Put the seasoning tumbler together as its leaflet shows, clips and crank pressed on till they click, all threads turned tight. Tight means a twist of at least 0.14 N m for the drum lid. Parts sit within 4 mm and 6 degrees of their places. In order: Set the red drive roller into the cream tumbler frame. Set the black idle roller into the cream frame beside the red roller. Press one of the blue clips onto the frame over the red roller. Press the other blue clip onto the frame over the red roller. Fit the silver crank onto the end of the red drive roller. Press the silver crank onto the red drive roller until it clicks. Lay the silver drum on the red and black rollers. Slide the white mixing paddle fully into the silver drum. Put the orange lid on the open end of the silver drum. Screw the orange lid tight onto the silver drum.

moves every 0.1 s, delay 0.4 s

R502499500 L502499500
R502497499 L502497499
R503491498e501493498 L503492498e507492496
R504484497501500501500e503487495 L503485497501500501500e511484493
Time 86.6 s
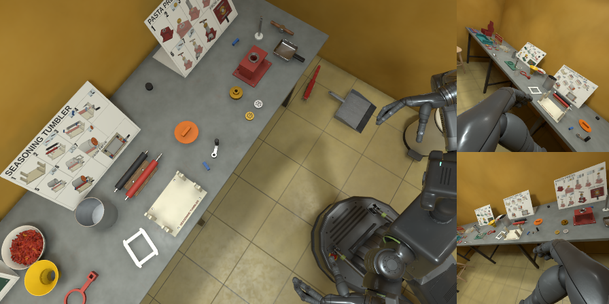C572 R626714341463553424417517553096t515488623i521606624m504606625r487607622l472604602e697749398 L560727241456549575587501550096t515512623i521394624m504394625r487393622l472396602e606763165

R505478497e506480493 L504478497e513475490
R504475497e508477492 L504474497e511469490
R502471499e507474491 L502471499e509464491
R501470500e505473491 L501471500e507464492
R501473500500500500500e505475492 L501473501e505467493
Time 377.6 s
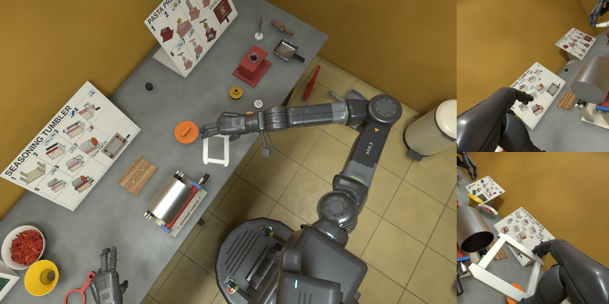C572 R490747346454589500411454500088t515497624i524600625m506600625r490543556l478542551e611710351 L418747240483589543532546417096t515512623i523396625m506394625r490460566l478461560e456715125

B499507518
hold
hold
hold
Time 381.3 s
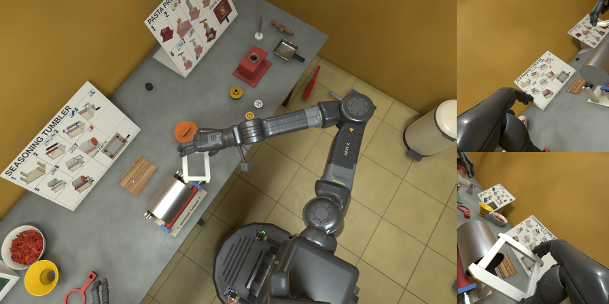C572 R473747331456590495411455492088t515497624i524600625m506600625r490543556l478542551e591710352 L415747219477589539544545422096t515512623i523396625m506394625r490460566l478461560e466717109

R507519513497527491500 L521496565492487500500
R505531509498524492500t500530500i499484502m500486500 L521496562490484500500e471511608
R502538505499519493500 L520496557489482500500e481498606
R498539497499513494500 L517496547489481500500e491490595
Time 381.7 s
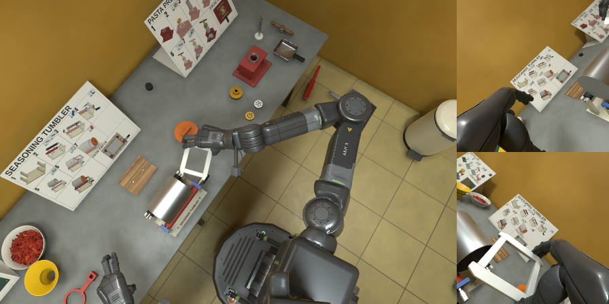C572 R476748336468594505408467523088t517496624i524600625m506600626r490543556l478542551e589711353 L422746240474592530554540426096t515512623i523396625m506394625r490460566l478461560e452736129

R494535491499509496500 L514497537489482500500
R491526486500505498500 L509497525492486500500
R490517484500502499500 L506498515494490500500
R492510486 L503499506
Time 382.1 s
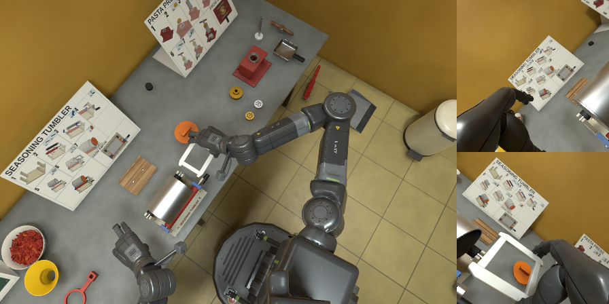C572 R477761339480597511416477550088t516496624i524600625m506600626r490543556l478542551e581715355 L429745263470595512569530435096t515512623i523396625m506394625r490460566l478461560e440743168

R495505490
R498501494t499530500 L501499499
hold
hold
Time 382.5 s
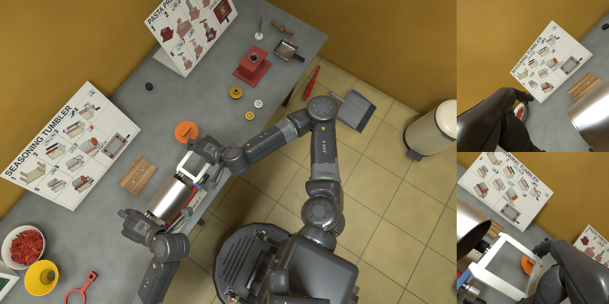C572 R474771335484598511419480555088t516496624i524600625m506600626r490543556l478542551e572723355 L432744273470595497580524445096t515512623i523396625m506394625r490460566l478461560e439739193

hold
hold
R500499499
Rt502529500
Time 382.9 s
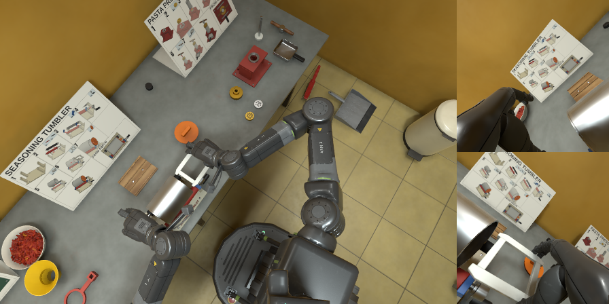C572 R473772333484598511419480555088t514497624i524600625m506600625r490543556l478542551e569725355 L432744273470595497580524445096t515512623i523396625m506394625r490460566l478461560e440739195

L500499497
hold
L501498497
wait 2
L500499499
hold
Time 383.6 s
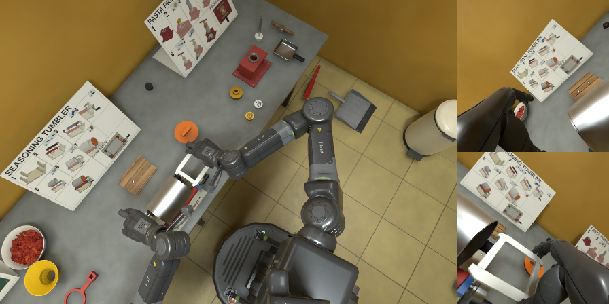C572 R473772333484598511419480555088t514496624i524599625m506600625r490543556l478542551e569725355 L432744272470595497580524445096t515512623i523396625m506394625r490460566l478461560e439739194

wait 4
Rt503530500 Lt500501500
Lt500505499i500493497m500497499r500500502
Lt500513494i499484492m499490495r499496520l501503507
Lt499518489i498478486m498483490r496469544l498489534
Lt499517487i498480486m498484488r494427540l493450544
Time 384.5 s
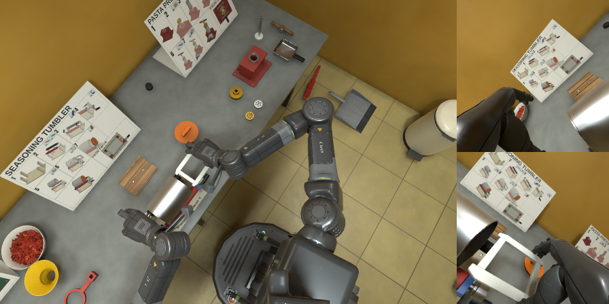C572 R473772333484598511419480555088t514496624i524599625m506600625r490543556l478542551e569725355 L432744272470595497580523445096t515512623i523396625m506394625r490460566l478461560e439739194

Lt499512489i499487489m499488490r497418515l490419519
Lt500506494i500495494m499492493r501449496l492431492
Lt501502497r503482493l497463478
Lr502491495l500488488
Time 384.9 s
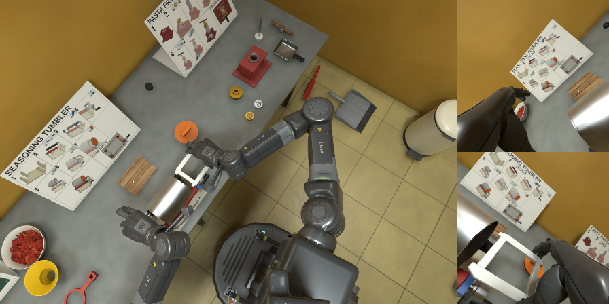C572 R473772333484598511419480555088t516496624i524600625m506600625r490543556l478542551e569725355 L432744272470595497580523445096t515528615i522378616m505381618r487444603l479459585e439739194

Lt500496503i500506505m500504504r501499502l503503503
R500498497 Lt500490508i500509507m500510508r500501503l503504505
R499498495 Lt500493507i500501501m500501500r500504504l501503503
R497498491501501500500t500530500i498483502 Lt500501499i500501501m500501501l500501501
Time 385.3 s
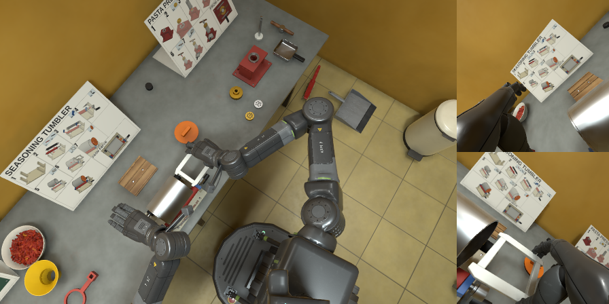C572 R473772333484598511419480555088t516496624i524600625m506600625r490543556l478542551e569725355 L432744272470595497580523445096t515536606i521370607m504370609r487376608l469378588e439739194

R495498488e487502501 Lt500500501i500505504m500504504r500505504l500501501
R494499487 Lt500499501i500506504m500505504r500504503
R492499486 Li500504503m500504503
R491499484 Lt500497501m500502501
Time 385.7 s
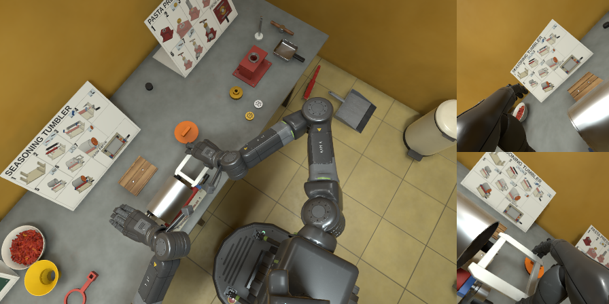C572 R473772332484598511419480555088t516496624i524600625m506600625r490543556l478542551e569725355 L432744272470595497580523445096t515529613i521375612m504375613r488376610l472383592e439739194

R489499482 Lt500497502
R487498480 Lt500494503i500505502m500503501
R485498478 Lt500499501i500501500m501500500
R484498477 Li500499500m500499500
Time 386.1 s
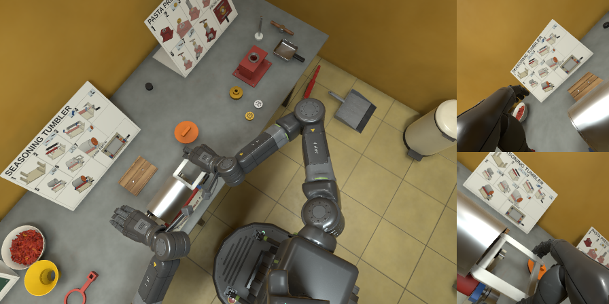C572 R470772328484598512419480556088t515496624i524600625m506600625r490543556l478542551e564726355 L432744272470595497580523445096t515528614i521381616m504380617r488380613l472384593e439739194

R485500478
R488501481
R492502486
R496502491
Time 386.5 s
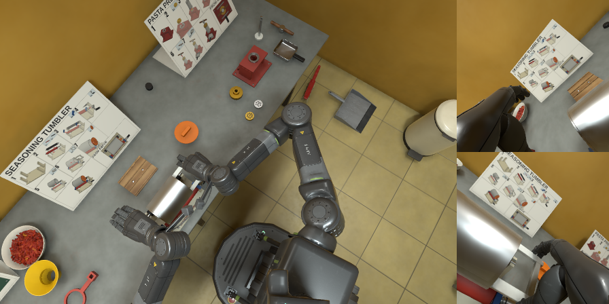C572 R466772321484598512419480556088t515496624i523600625m506600625r490543556l478542551e554730353 L432744272470595497580523445096t515524616i521384617m504382618r488380613l472384593e439739194

R498502495
hold
hold
hold
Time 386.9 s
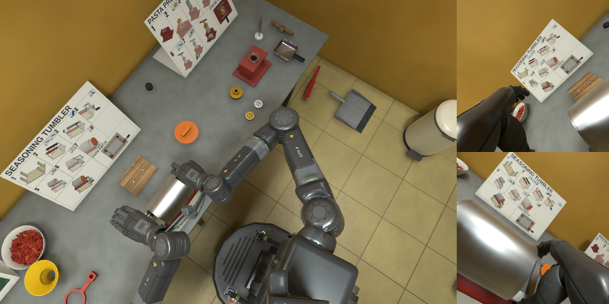C572 R461773314484598512419480556088t515496624i523600625m506600625r490543556l478542551e545734351 L432744272470595497580523445096t515525616i521381617m504380618r488380613l472384593e440739194

Rt501519501i499489501m500491500
Rt500504500i500497500m500498500
Rt500499500i500501500m500501500
R501499499t500498500i500501500m500501500
Rt500498500i500501501m500501500
Rt500498500i500502500m500502500
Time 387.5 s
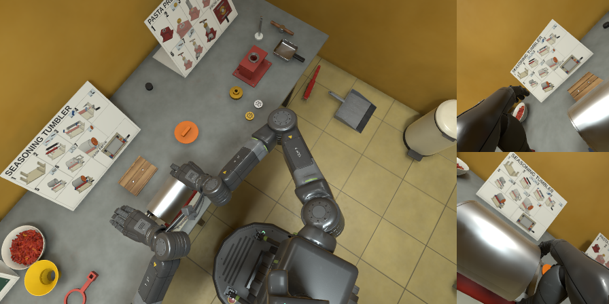C572 R461773313484598512419480556089t515496624i523600625m506600625r490543556l478542551e544735350 L432744272470595497580523445096t515525616i521381617m504380618r488380613l472384593e439739194

Rt500493499i500504499m500504500r500499502l500499501
Ri500503499r501496503l501497503
Rr500499505l501498505
Rr500499504
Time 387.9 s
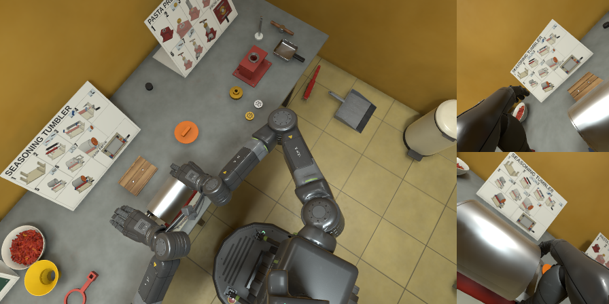C572 R461773313484598512419480556094t515494624i524603625m506602625r490543556l478542551e544735350 L432744272470595497580523445096t515525616i521381617m504380618r488380613l472384593e440739194

Rt500501500r500501505l500500502
Rl500500502
Rr500500503
Rl500500502
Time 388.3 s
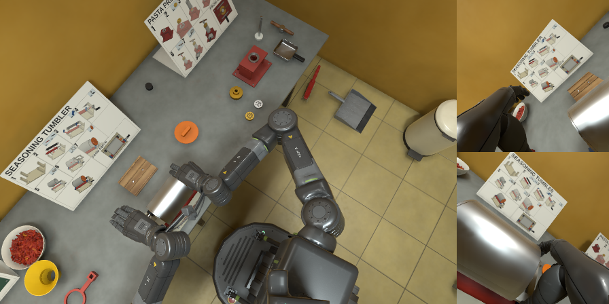C572 R461773313484598512419480556096t515487623i524606624m506606625r490540559l479539554e544735350 L432744272470595497580523445096t515525616i521381617m504380618r488380613l472384593e439739194

R501496499r500500502
R502490501r500499501l501500502
R503484502r500499501e501489504
R503481503
R503483502
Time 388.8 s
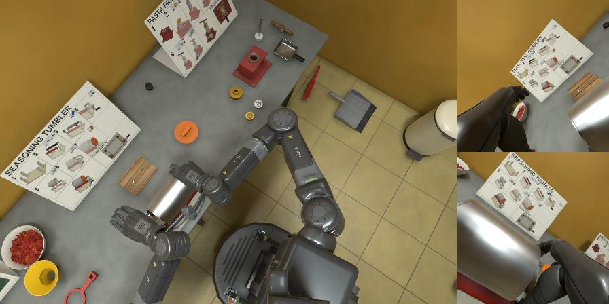C572 R461773313484598512419480556096t515488623i524606624m506606625r490541564l478539557e544735350 L432744272470595497580523445096t515525616i521381617m504380618r488380613l472384593e439739194

R502489501
hold
hold
hold
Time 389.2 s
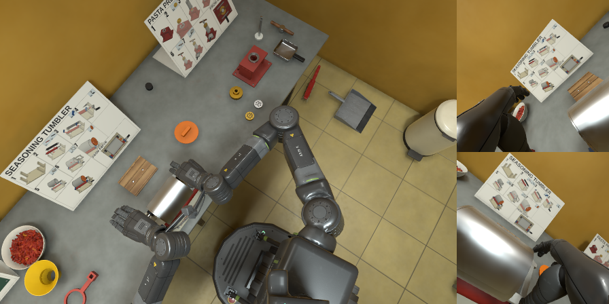C572 R461770314484598512420480556096t515488623i524606624m506606625r490540566l479539559e545732351 L432744272470595497580523445096t515525616i521381617m504380618r488380613l472384593e439739194

hold
hold
hold
R501498498
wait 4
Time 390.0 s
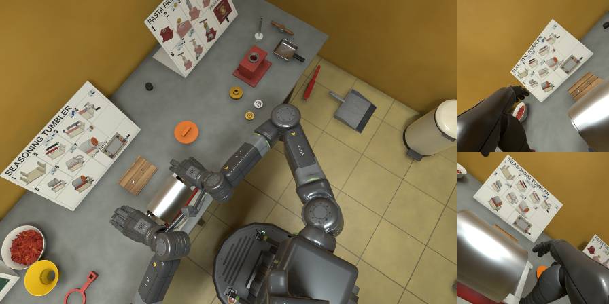C572 R462766315484598512419480556096t515488623i524606624m506606625r490540566l479539559e545731352 L432744272470595497580523445096t515525616i521381617m504380618r488380613l472384593e439739194

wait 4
R501499501496502500500t500506502i500492502m501497500
R502498503492504499500t500512502i500487502m501491500 L501500499
R504497507485508499500t500514501i500485501m500488500 L503502502
R505497511479511498500i500489500m500488500 L506505506
R507497515472514498500i500490500m500488500 L511510513e501494510
R508497517468516497500i500489500m500488500 L515516519e499486513
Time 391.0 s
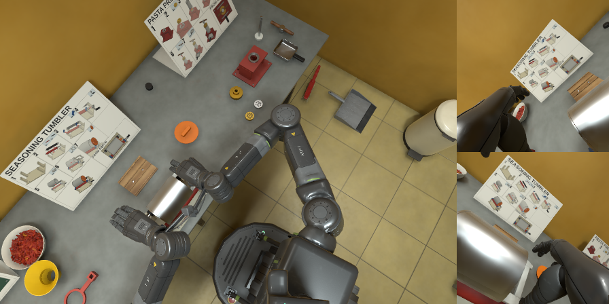C572 R462766315484598511420481557096t515489623i524604624m506606625r490540566l479539559e545731352 L432744272470595497580523445096t515525616i521381617m504380618r488380613l472384593e439739194

R509497518466517498500t500502498i500489500m500488500 L519522524e501487518
R509498517465518498500t500508500i500489500m500488500 L521527527e508499522
R509499516465518498500t500512500i500488500m500488500 L520531525e513510522
R509500514465517497500t500511500i500494500m500489500 L518533522e515515519
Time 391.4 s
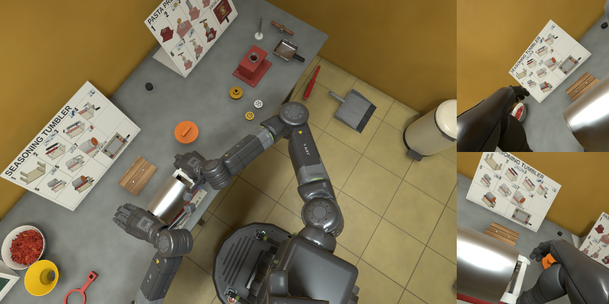C572 R464766318487598487428500569069t515505626i524587626m506590625r490540566l479539559e552729354 L434746275470595497580523445096t515525616i521381617m504380618r488380613l472384593e440739196

R507504511466517497500t500510500i500495500m500495500 L513534516e513516513
R505508507466517497500t500511500m500496500 L509531511e511514508
R503514503465517497500t500502499i500496499 L505526506
R502517500465518497500t501509498i499494498m500493498r500501498l500500499 L503520502
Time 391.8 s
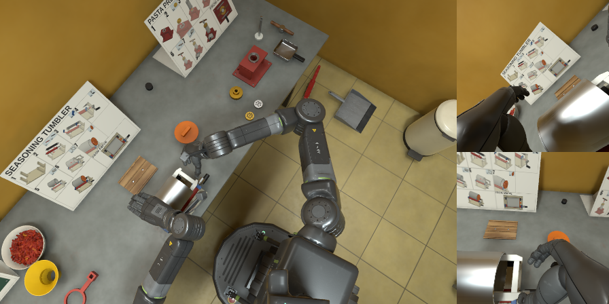C572 R467765324483583447446537576047t515511625i524572626m506575625r490540566l479539559e563727355 L441756286470595496580523445096t515525616i521381617m504380618r488380613l472384593e442737204

R501520497466518497500t500503500i500501500m500499500r499500500l500500501 L501513500
R500520496467517498500t501508499i500498500m500497499r500500499l500500499 L501507499
R500519495469515498500t500498501i501503501m500503501r500500501l500500501 L500502499
R501516496473513498500t500499501 L500500499500499500500
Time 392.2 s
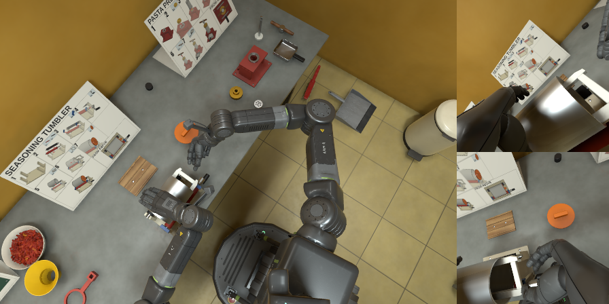C572 R468767326471553420465572560029t515523624i524567626m506568625r490540566l479539559e570727354 L445769291470595496580523445096t515525616i521381617m504380618r488380613l472384593e446743208

R501511496480510499500
R500507497487507499500i500501500
R500503497
R500500498498501500500
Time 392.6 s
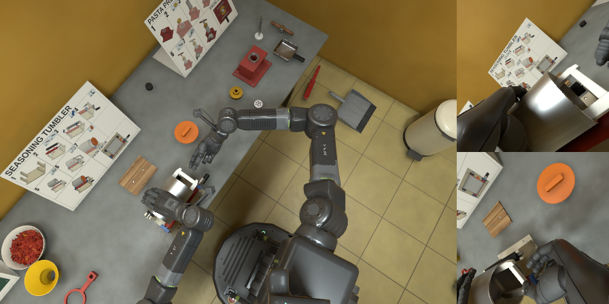C572 R468773325453517413479593529021t516528624i524565625m506565624r490540565l479539559e574733353 L445773292470595497580523445096t515525616i521381617m504380618r488380613l472384593e447745207

hold
R500499499500500500500
hold
R500498498t500501500i500499500m500499500 Lt500496502i500507504m500506503r500505504l500505504
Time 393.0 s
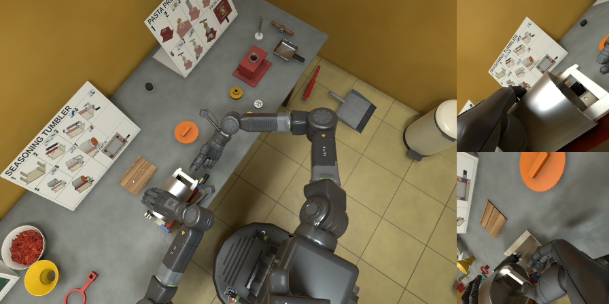C572 R467776325444500417484598511026t515526625i524567625m506567625r490540566l479539560e575736351 L445773292470595496581523446096t515525616i521381617m504380618r488380613l472384593e447745207

R499498496 Lt500495503m500506504
R498497494500500499500 Li500507504r500506504l500505504
R496497492 Li500505503m500505503r500507504l500506504
R495497491499500498500 Lt500498501i500505503m500506503r500507503l500508505
R494498489 Lt500498501i500505503m500505503r500506503
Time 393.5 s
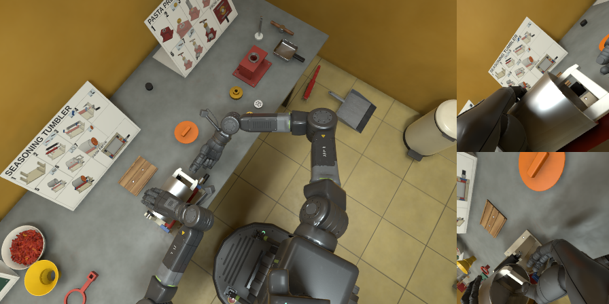C572 R467777325444500417484598511026t515526625i524567625m506567625r490540566l479539560e575736351 L445773292470595496581523446096t515524616i521383618m504382618r488381614l472386595e447745207

R493497488499500499500 Lt500497501i500501500m500505502r500505502l500504502
R493497489 Lt500495503i500501500m500505501r500504501l500504502
R495498491 Lm500505501r500504500l500505502
R497499493 Lt500496502m500505500r500505500l499500500
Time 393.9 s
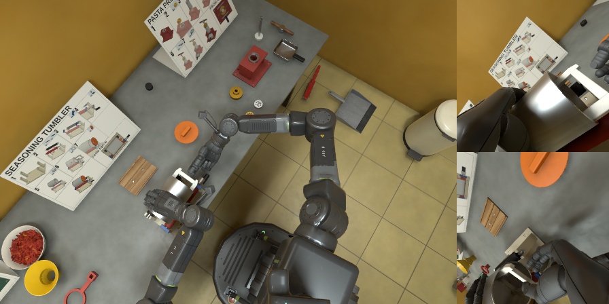C572 R466776323444500417484598511024t515527625i524566625m506566625r490540566l479539560e574736351 L445773292470595496581523446096t515520619i521390622m504388622r488388619l473395602e447745207

Lt500499500m500505500r500505500
R499499497 L501501498t500491503i500502501m500501500r500501500l499497499
L501501498t499479505i500509503m500504501r500503501
L501502498t500468505i499515504m500508501r500505501l500499499
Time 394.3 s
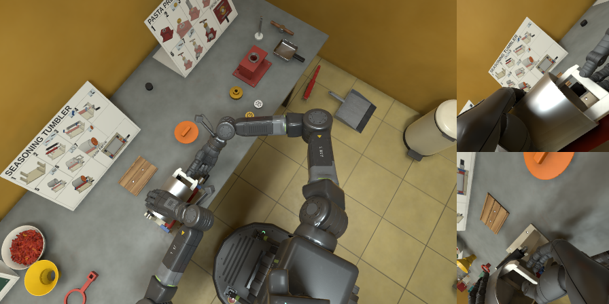C572 R463775319444500417486599509024t515527625i524566625m506566625r490540566l479539560e572738351 L445773292470595496581523446096t515517621i521391623m504396625r488396622l473402606e447745208

L500503499t501466504i499518504m500512501r500507502
R500499500 L500505499t501469504m500513501r500508502l500496498
L500505499l499495497
L500506499i500515504
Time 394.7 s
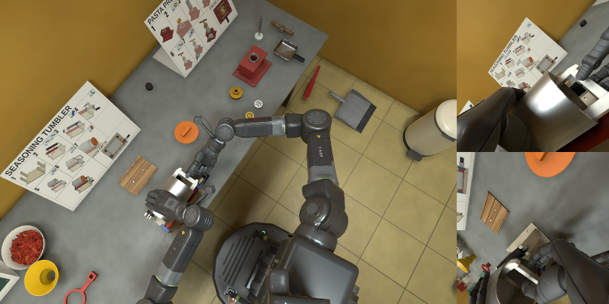C572 R463776318444500417486599509024t515527625i524566625m506566625r490540566l479539560e571738351 L445773292470595496580523445096t515514622i521392623m504396625r488396621l472400605e447745208

R500499499 Ll500502501
Ll500503502
hold
hold
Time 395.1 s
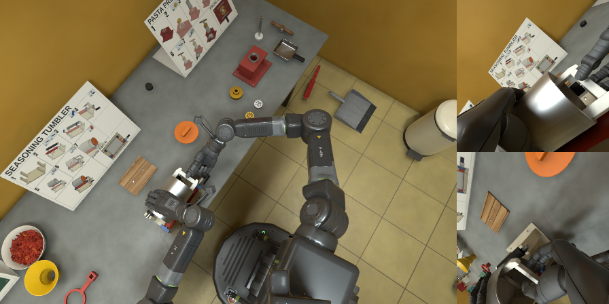C572 R463775318444500417486599509024t515527625i524566625m506566625r490540566l479539560e571738351 L446773292470595497580524446096t514511623i520394623m504396625r488396621l472396603e448745208

hold
hold
R499499500 Lt503470504
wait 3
Rt500504500i500497500m500497500
Rt500506500i500495500m500495500
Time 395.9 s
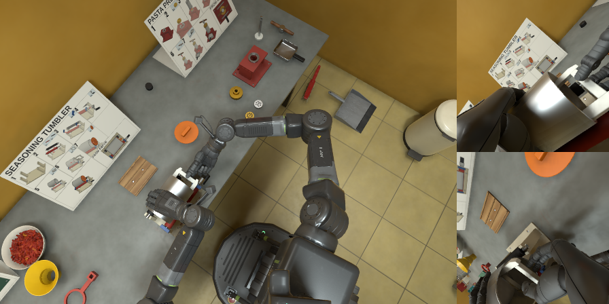C572 R463775318444500417486599509024t515527625i524566625m506566625r490540566l479539560e571738351 L446773292470595497580524446096t514511623i521393623m504396625r488396621l472400605e448745208

Rt500506500i500495500m500495500
R499500499t500506500i500495500m500495500
Rt500505500i500495500m500495500 Lt504470504m500513501l499500500
Rt500506500i500494500m500495500
Rt500502500i500498500m500495500
Rt500506498i499497499m500498499l500500499
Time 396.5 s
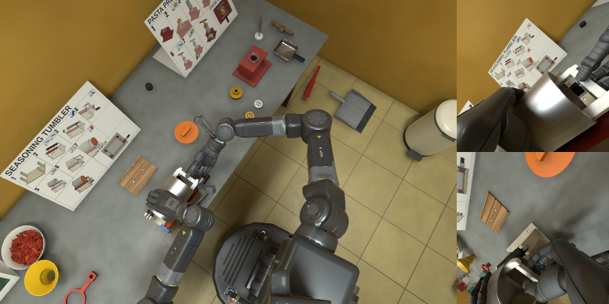C572 R463775318444500417486599509015t515532625i524562626m506562625r490540566l479539560e571738351 L446773292470595497580524445096t514511623i521393623m504396625r488396621l472400605e448745208

Rt501513495i498495497m499496497r500500498l500500498 Lt503471504l500497498
Rt501519493i498492497m499493496r500500497l501500497
Rm499492496r500500497
Ri499491497r500500497l501501497 Ll500497498
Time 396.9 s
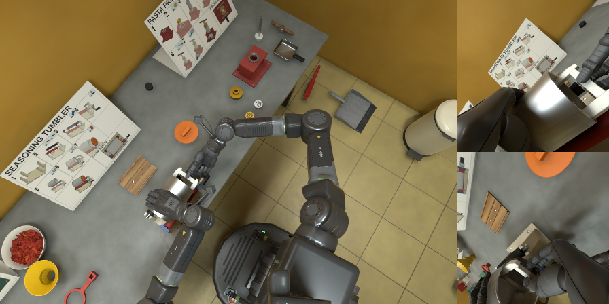C572 R463776318444500417486599509007t515535626i524558626m507557626r490540566l479539560e571738351 L446773292470595497580524445096t515511623i521393623m504396625r488396621l472400604e448745208

Rr500500497
Rr500500497l500500498
Ri498491497r500500497l500500498
hold
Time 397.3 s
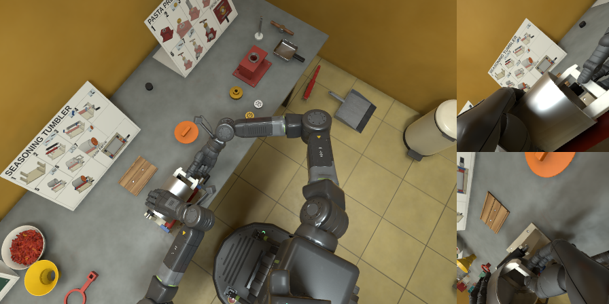C572 R463776318444500417486599509005t515538624i524558626m506557625r490540563l479539557e571738351 L446773292470595497580524445096t515511623i521393623m504396625r488396621l472397603e448745208

Rr500501497l500501498
hold
Lt502472504
Rr500501499l500501499
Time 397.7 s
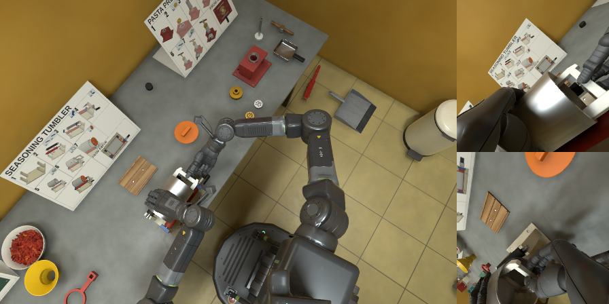C572 R463776318444500417486599509005t515537624i524558625m506557625r490540560l479540554e571738351 L446773292470595497580524445096t515511623i521393623m504396625r488396621l472395601e448745208

R500498499
hold
R501496500501500501500r499501499
R501496500503500504500
R501496500506500509500e509494501
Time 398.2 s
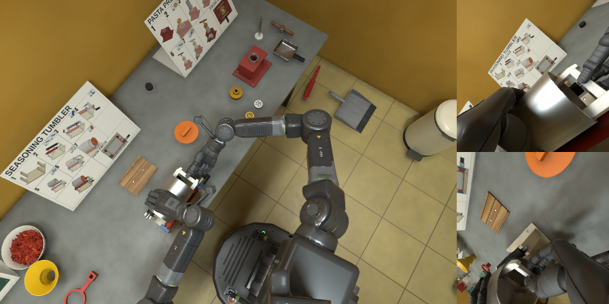C572 R463776318444500417486599509005t515537624i524558626m506557625r490542557l478541552e571738351 L446773292470595497580524445096t515511623i521393623m504396625r488396621l472395601e448745208

R500497499510500514500
R500498499513500518500
R500499499515500521500
R500499500516500522500 L498506498498499498500
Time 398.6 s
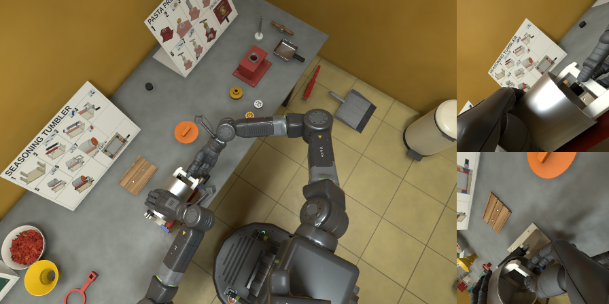C572 R463775318444500417484598511005t515537624i524558625m506557625r490542556l478542551e572738351 L446773292470595497580524445096t515511623i521393623m504396625r488396621l472395601e448745208

R499499499516500522500 L498506498497499497500
R499499499515501522500 L498505498497499496500t501473504r500509502
R499499498515500522500 L498505498497499495500
R499500498515500522500 L498505498496499495500
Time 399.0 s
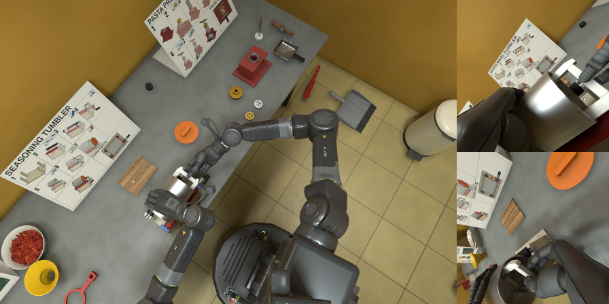C572 R463774318444500417463589525005t515537624i524558625m506557625r490542556l478542551e577737351 L446773292470595497580524445096t515511623i521393623m504396625r488396621l472395601e448745208

R499500498516500522500 L498506498496499495500
R498500498516500522500 L498505498496499495500
R498500499516500522500 L498505498497499496500
R498501499515500522500t498518493i498489496m500496498
